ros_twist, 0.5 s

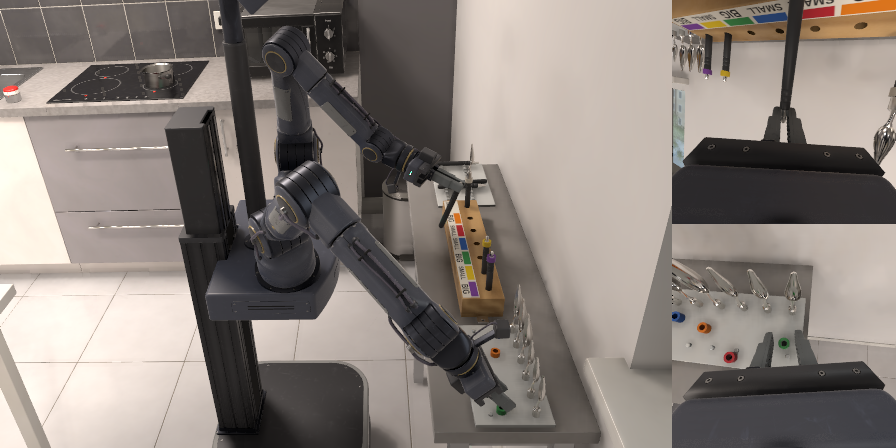R 500 -592 50, 60 12 -79, 18 -98 -1, 30. L 475 -51 185, 86 -40 -32, 40 91 -7, 8. Base. Camera 288 -1411 916, -7 85 -52, 100 5 -5

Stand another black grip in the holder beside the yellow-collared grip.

right_twist: {linear: {x: 0.001, y: 0.001, z: -0.001}, angular: {x: 0.00, y: 0.00, z: 0.00}}
right_gripper: {position: 0.030}
left_twist: {linear: {x: 0.073, y: -0.189, z: 0.006}, angular: {x: -0.14, y: -0.54, z: -0.15}}
left_gripper: {position: 0.000}
cmd_vel: {linear: {x: 0.000, y: 0.000}, angular: {z: 0.000}}
